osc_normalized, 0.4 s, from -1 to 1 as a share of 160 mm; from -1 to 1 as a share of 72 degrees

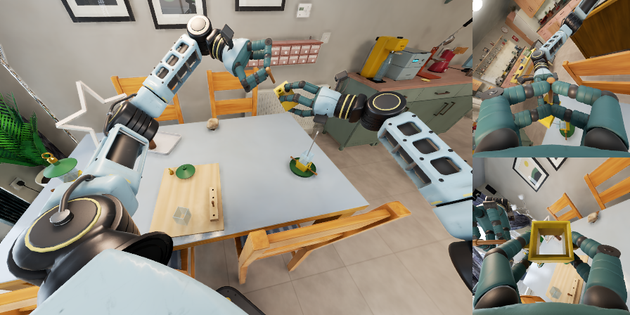R 600 175 477, 10 99 -14, 68 -17 -71, 51, tips 19 -34 131, 19 33 131, -19 33 131, -19 -34 131. L 527 216 554, 4 -95 -30, -70 18 -69, 1, tips 19 8 109, 19 -9 109, -19 -5 108, -19 6 107. Base. Head 34 45. Camera 122 48 688, 59 40 -70, 56 -83 0

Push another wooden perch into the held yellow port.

[0.000, 0.000, 0.000, 0.000, 0.000, 0.000, 0.36, 0.000, 0.000, 0.000, 0.000, 0.000, 0.000, 0.000, 0.000, 0.000, 0.000, 0.000, 0.000, 0.044, -0.022, -0.053, -0.003, 0.002, -0.010, 1.00, 0.000, 0.009, 0.009, 0.003, -0.018, 0.016, 0.000, -0.013, 0.013, 0.000, 0.013, 0.013, 0.000, 0.000, 0.000, 0.000, 0.000]
